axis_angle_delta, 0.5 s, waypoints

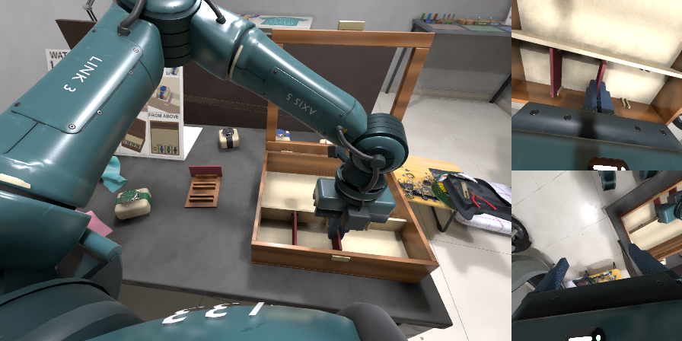R 386 -287 364, 0 0 -100, 0 100 0, 110. L 373 -9 67, 0 0 -100, 31 -95 0, 4. Base. Head 25 43. Camera 104 35 438, 66 31 -68, 42 -91 0

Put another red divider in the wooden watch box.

right position: 0.0 0.0 0.0
left position: 0.0 0.0 -1.3; rotation: 0.72 0.15 0.68 0.1; gripper: 0.0
base: 0.0 0.0 0.0
